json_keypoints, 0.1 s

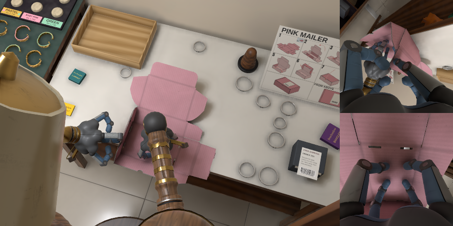R 509 -36 821, 0 0 -100, -72 69 0, 60, tips 0 -40 179, 40 0 179, -1 40 179, -40 -1 179. L 468 115 925, 35 -59 -72, -9 75 -66, 15, tips 0 0 179, 34 0 132, 0 -35 132, -35 0 132. Base. Camera 54 -245 2301, 39 13 -91, 30 -95 -1
{"right": {"points": [509.2, -35.9, 940.8, 537.8, -63.6, 820.8, 480.3, -8.4, 820.8], "thumb": [0.0, -39.5, 178.6], "index": [40.1, 0.0, 178.7], "middle": [-0.5, 39.8, 178.6], "ring": [-39.7, -0.5, 178.5]}, "left": {"points": [425.3, 186.6, 1011.9, 466.1, 128.2, 913.8, 469.1, 102.2, 936.6], "thumb": [0.0, -0.2, 178.7], "index": [34.0, 0.2, 132.0], "middle": [0.2, -34.5, 132.1], "ring": [-34.5, 0.2, 132.3]}, "base": [0.0, 0.0, 0.000]}

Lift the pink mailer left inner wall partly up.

{"right": {"points": [507.2, -37.0, 929.3, 536.8, -65.5, 809.3, 477.5, -8.6, 809.3], "thumb": [0.0, -40.6, 178.6], "index": [41.2, 1.5, 180.6], "middle": [3.4, 41.7, 179.7], "ring": [-45.1, -1.5, 180.7]}, "left": {"points": [424.9, 159.0, 1004.0, 465.9, 99.6, 906.6, 468.7, 74.6, 928.8], "thumb": [0.0, -1.1, 178.2], "index": [33.9, 0.4, 133.0], "middle": [0.2, -34.6, 132.1], "ring": [-34.4, 0.1, 133.0]}, "base": [-0.1, 0.0, 0.000]}
